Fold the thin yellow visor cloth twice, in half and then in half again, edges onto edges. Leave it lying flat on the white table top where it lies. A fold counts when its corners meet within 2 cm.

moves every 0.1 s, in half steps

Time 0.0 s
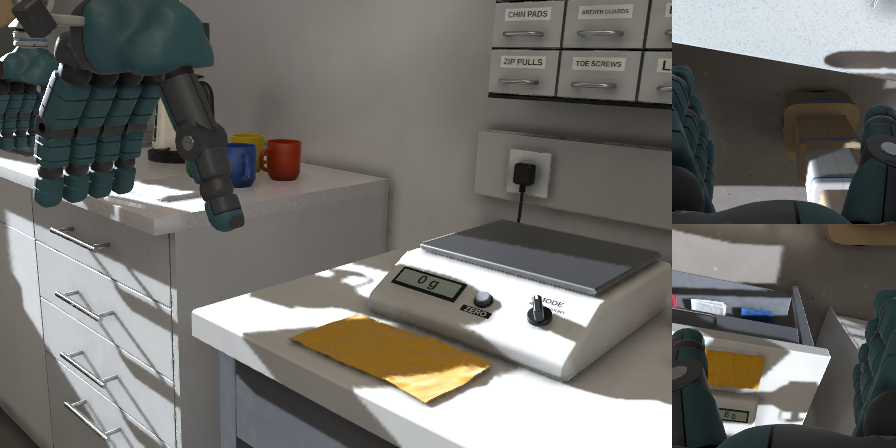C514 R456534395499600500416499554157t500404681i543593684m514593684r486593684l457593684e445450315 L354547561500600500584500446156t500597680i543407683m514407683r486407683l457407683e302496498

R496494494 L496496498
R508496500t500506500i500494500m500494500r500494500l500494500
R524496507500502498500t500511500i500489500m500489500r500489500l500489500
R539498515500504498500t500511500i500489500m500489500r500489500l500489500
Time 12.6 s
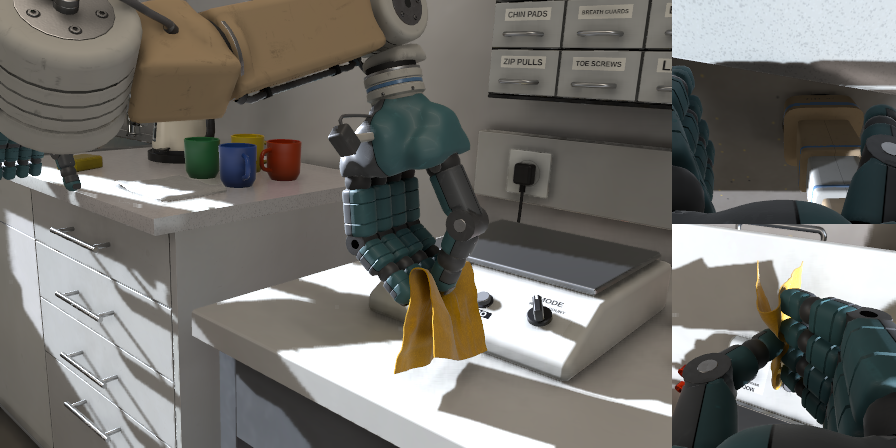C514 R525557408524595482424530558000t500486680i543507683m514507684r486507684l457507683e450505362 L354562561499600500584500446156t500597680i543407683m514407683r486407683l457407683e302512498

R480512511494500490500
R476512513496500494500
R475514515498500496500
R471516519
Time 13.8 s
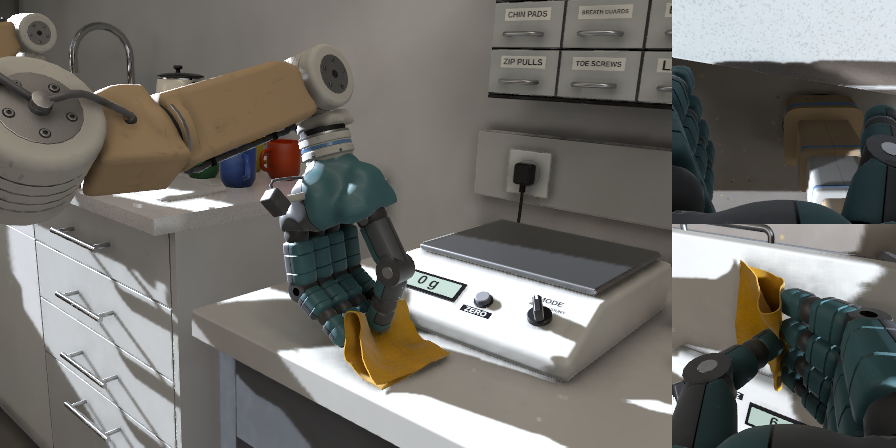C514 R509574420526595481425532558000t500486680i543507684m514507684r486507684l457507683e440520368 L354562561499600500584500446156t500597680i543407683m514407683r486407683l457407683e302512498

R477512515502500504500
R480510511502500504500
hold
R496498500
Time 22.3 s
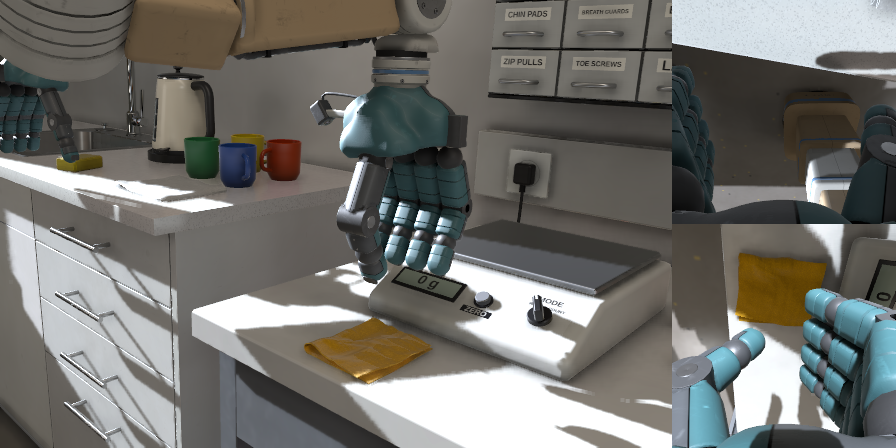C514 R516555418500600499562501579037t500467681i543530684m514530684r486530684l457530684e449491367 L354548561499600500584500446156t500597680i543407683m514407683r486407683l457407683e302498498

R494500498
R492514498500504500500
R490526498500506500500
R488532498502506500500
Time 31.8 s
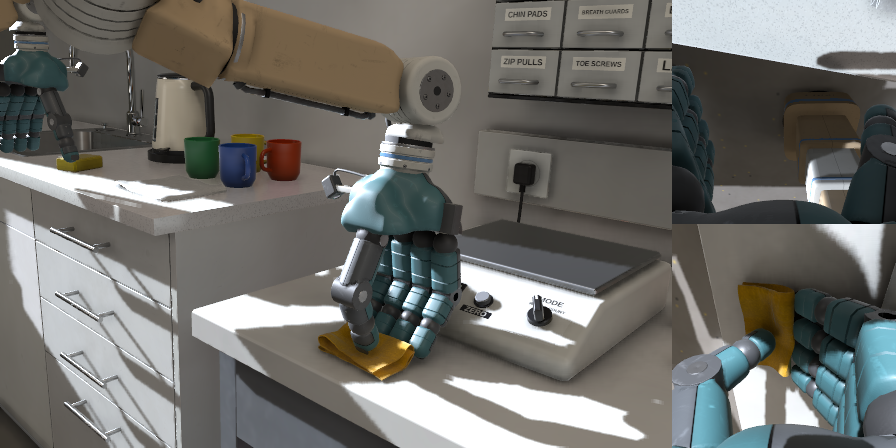C514 R513577418489599488568516571019t500476680i543521684m514521684r486521684l457521684e448486391 L354548561499600500584500446156t500597680i543407683m514407683r486407683l457407683e302498498

R494468498506500494500t500498500i500501500l500501500
R492464496508500492500
R492466498508500492500
R494478498
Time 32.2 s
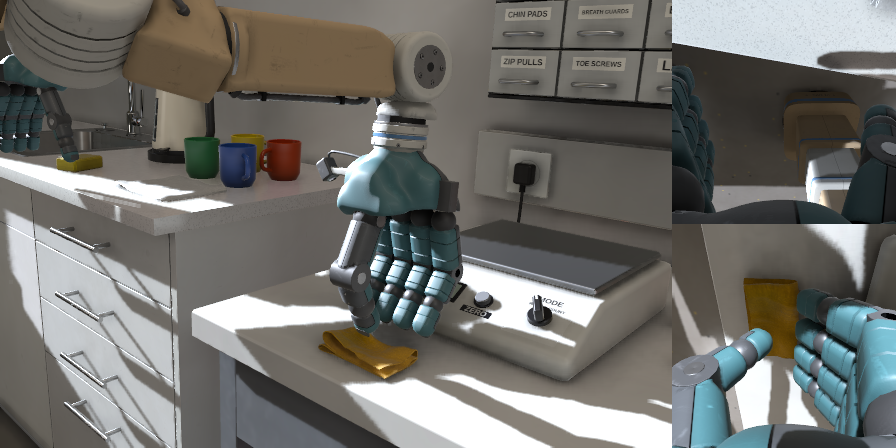C514 R514571418495600493569509572022t500475680i543522684m514522683r486522683l457522684e447494378 L354548561499600500584500446156t500597680i543407683m514407683r486407683l457407683e302498498

R496490500502500500500
hold
hold
hold
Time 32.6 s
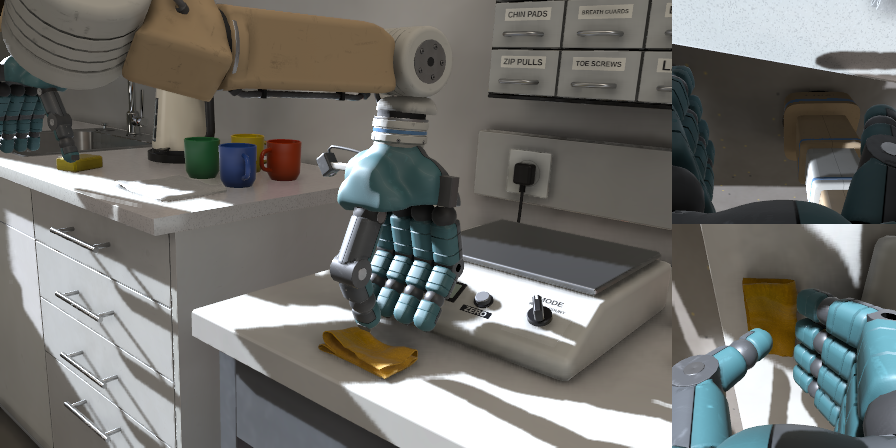C514 R514570419495600494569508572022t500475680i543522683m514522683r486522683l457522683e447493378 L354548561499600500584500446156t500597680i543407683m514407683r486407683l457407683e302498498

hold
R492492496
R492492496
hold
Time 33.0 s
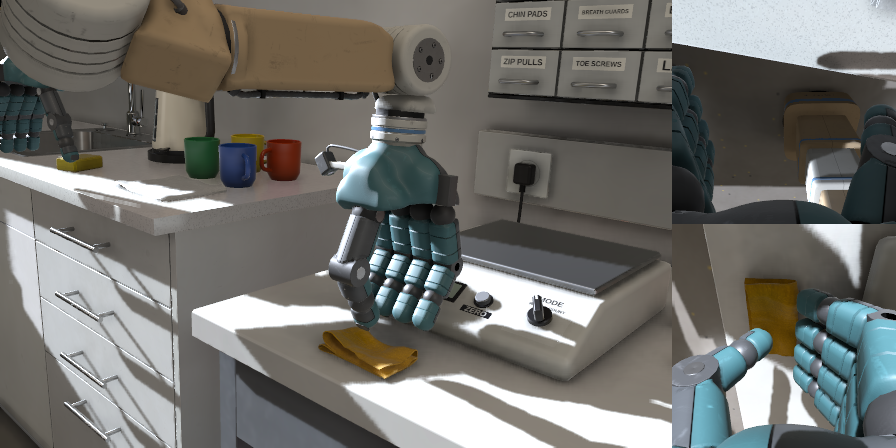C514 R514570418495600494568508572022t500475680i543522683m514522683r486522683l457522683e447494377 L354548561499600500584500446156t500597680i543407683m514407683r486407683l457407683e302498498

hold
hold
R481496483504494496500
R467496467508486492500t500505498i500498499m500498499r500498499l500498499
R462496457510486492500t500502500i500498500m500498500r500498500l500498500
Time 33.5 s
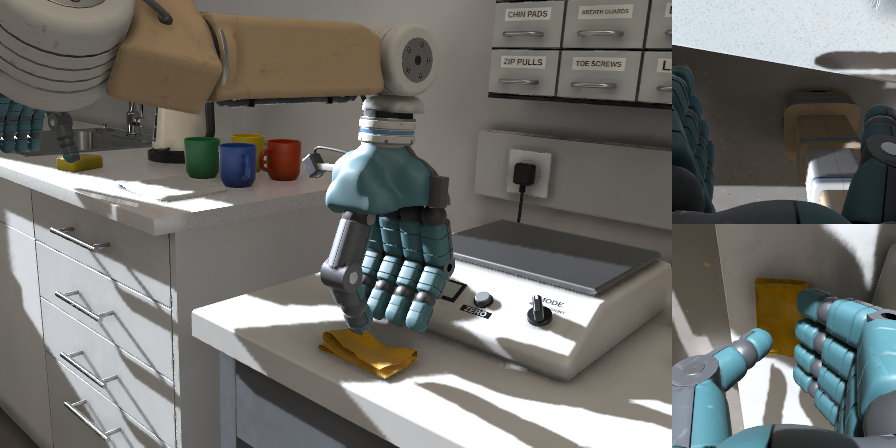C514 R510570415498600496565504576021t500475680i543522683m514522683r486522683l457522683e445498366 L354548561499600499584500446156t500597680i543407683m514407683r486407683l457407683e302498498

R467498465510488494500t500503499i500499500m500499500r500499500l500499500
R479510479t500508497i500497499m500497499r500497499l500497499
R490524492t500501500i500499500m500499500r500499500l500499500
R494530498t500502500i500499500m500499500r500499500l500499500
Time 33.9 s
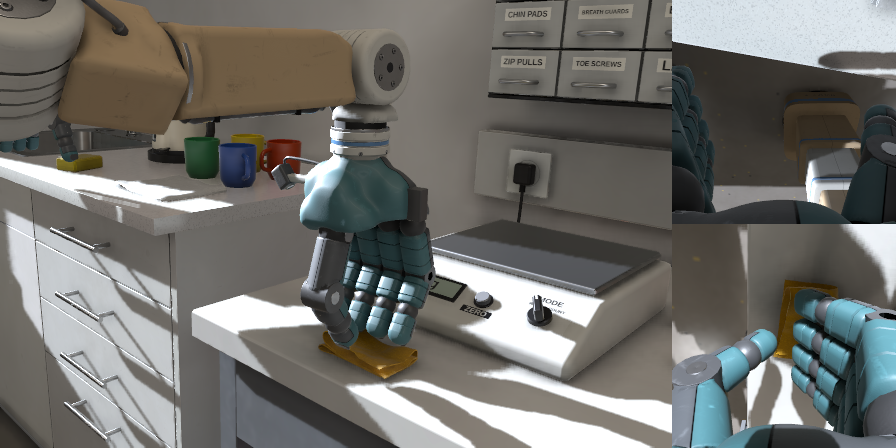C514 R506573410501600500561499579014t500480679i543520683m514520683r486520683l457520683e443502356 L354548561499600500584500446156t500597680i543407683m514407683r486407683l457407683e302498498

R496530498t500506498i500497499m500497499r500497499l500497499
R494518496t500499502i500499501m500499501r500499501l500499501
R494504496t500498501i500501500m500501500r500501500l500501500
R496486496t500496502
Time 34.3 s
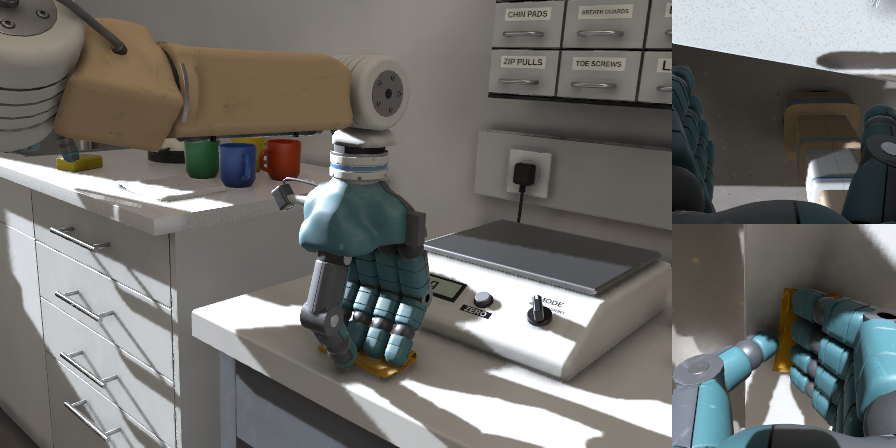C514 R506578410501600500561499579012t500481679i543518683m514518683r486518683l457518683e441503357 L354548561499600500584500446156t500597680i543407683m514407683r486407683l457407683e302498498

R498472498t500495501i500504500m500504500r500504500l500504500
R500456500500498500500t500494500i500504500m500504500r500504500l500504500
R500448500500496500500t500496500
R502446502500496500500t500491500i500507500m500507500r500507500l500507500
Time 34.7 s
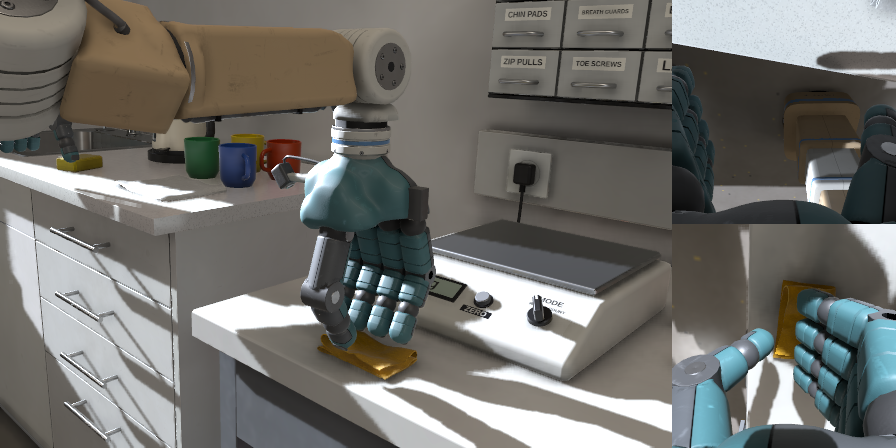C514 R506572410501600500560499580021t500476680i543522683m514522683r486522683l457522683e443500355 L354548561499600500584500446156t500597680i543407683m514407683r486407683l457407683e302498498

R504446502t500487500i500511500m500511500r500511500l500511500
R508446504500498500500t500483500i500516500m500516500r500516500l500516500
R510448506500496500500t500481500i500518500m500518500r500518500l500518500
R510450506t500482500i500517500m500517500r500517500l500517500
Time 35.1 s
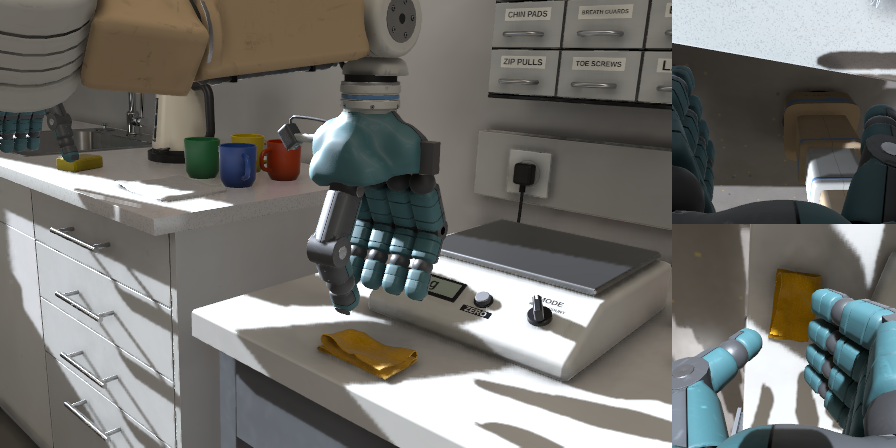C514 R509559412501600500558499582050t500462680i543538683m514538683r486538683l457538683e446496355 L354548561499600500584500446156t500597680i543407683m514407683r486407683l457407683e302498498

R512452506500498500500i500511500m500511500r500511500l500511500
R510460504t500491500
R504468504
R500480500
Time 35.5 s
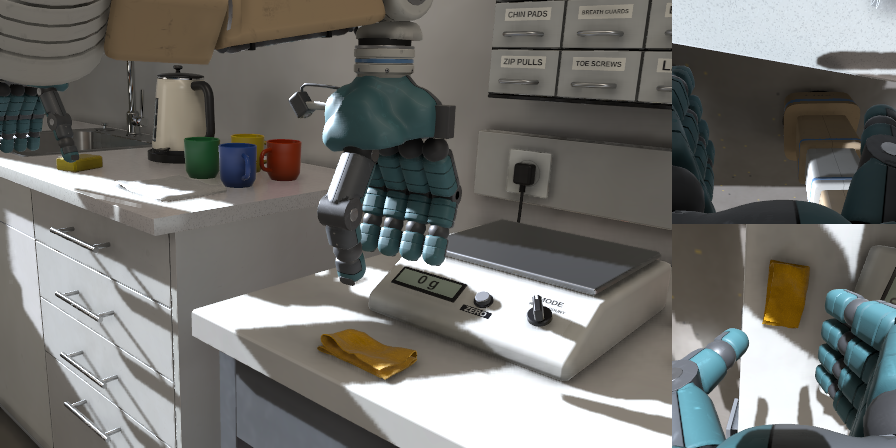C514 R511552413501600500557499582073t500450680i543548683m514548683r486548683l457548683e449492357 L354548561499600500584500446156t500597680i543407683m514407683r486407683l457407683e302498498

hold
hold
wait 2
R498498500
hold
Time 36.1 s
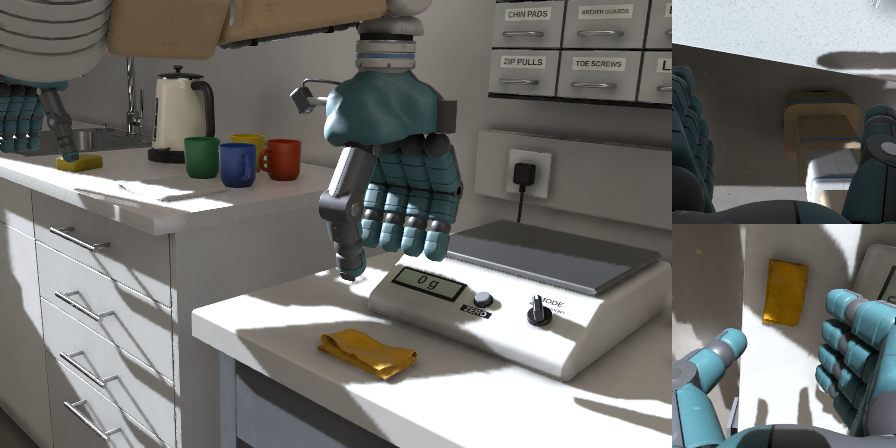C514 R512551413501600500557499582074t500449680i543548683m514548683r486548683l457548683e449491357 L354548561499600500584500446156t500597680i543407683m514407683r486407683l457407683e302498498

R498496500
hold
hold
hold
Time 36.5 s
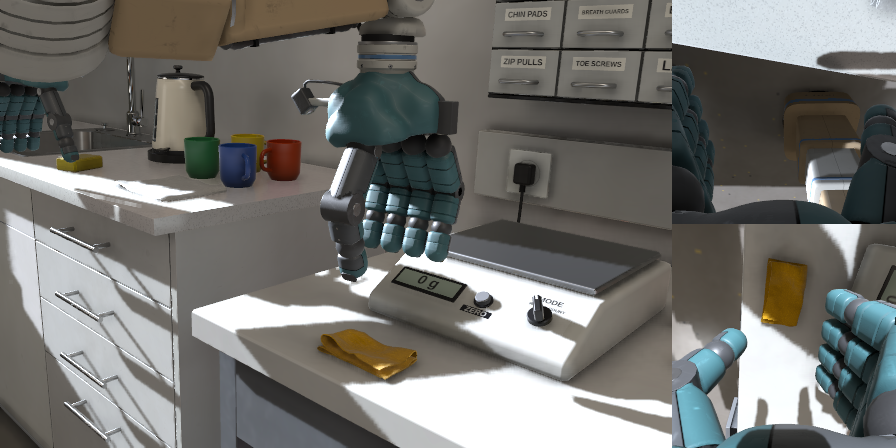C514 R512551413501600500557499582074t500449680i543548683m514548683r486548683l457548683e449491358 L354548561499600500584500446156t500597680i543407683m514407683r486407683l457407683e302498498

hold
hold
hold
hold
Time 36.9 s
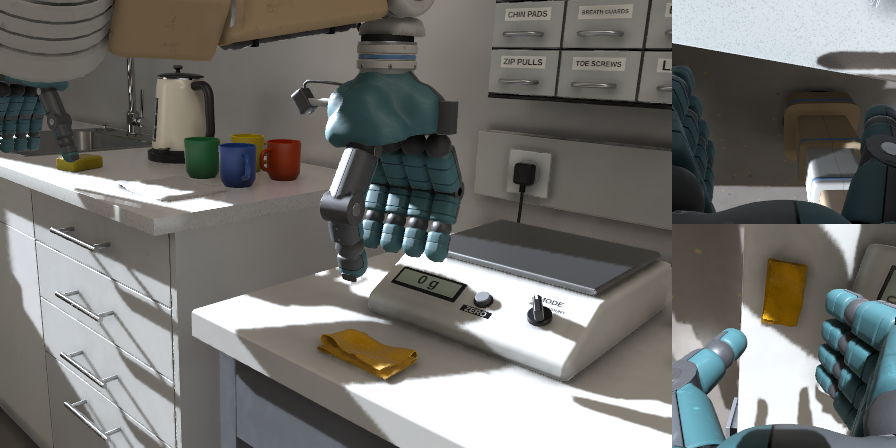C514 R512551413501600500557499582074t500449680i543548683m514548683r486548683l457548683e449491358 L354548561499600500584500446156t500597680i543407683m514407683r486407683l457407683e302498498

hold
hold
hold
hold
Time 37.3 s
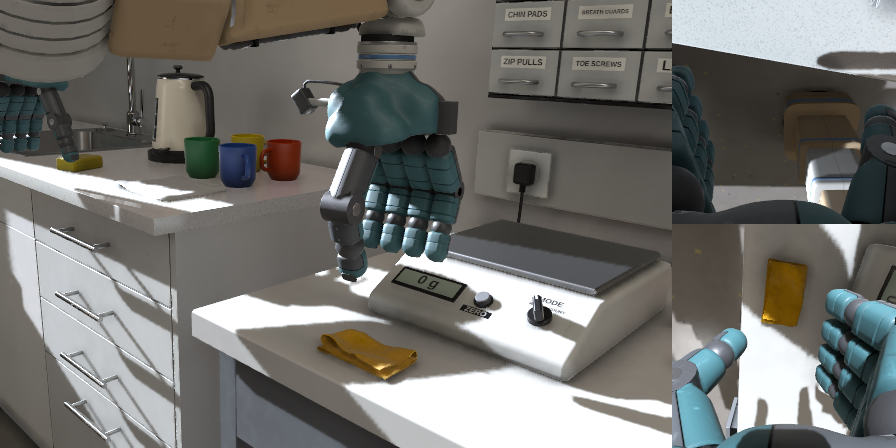C514 R512551413501600500557499582074t500449680i543548683m514548683r486548683l457548683e449491358 L354548561499600500584500446156t500597680i543407683m514407683r486407683l457407683e302498498

done
